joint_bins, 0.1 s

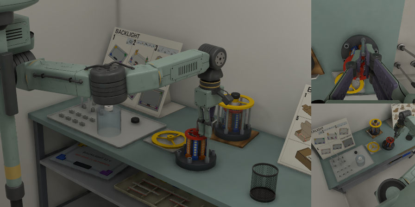R joints 87 94 -88 80 -86 93 86, 633 -432 135, 0 0 -100, -100 4 0, 7. Torso joints 587. Camera -604 -1301 827, 70 61 -37, 67 -75 2

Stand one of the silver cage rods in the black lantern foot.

128 128 128 128 128 127 128 0 128
